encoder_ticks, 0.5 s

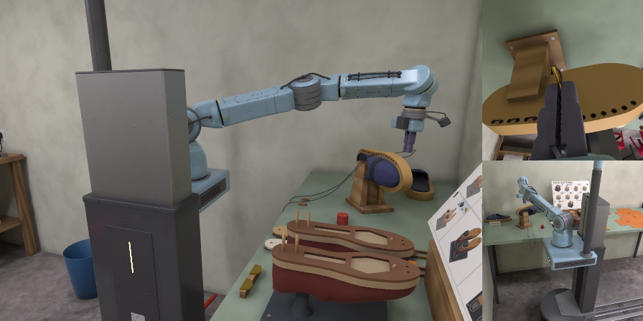R joints 58 76 -74 35 27 117 109, 255 -670 1013, -3 6 -100, -87 -50 0, 2. Torso joints 581. Base. Camera -826 -557 1222, 90 36 -24, 37 -93 -2
2712,2916,1209,2449,2361,3382,3283,2,581,0,0,2048

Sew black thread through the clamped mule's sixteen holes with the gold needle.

2704,2912,1210,2471,2359,3376,3276,0,582,0,0,2048
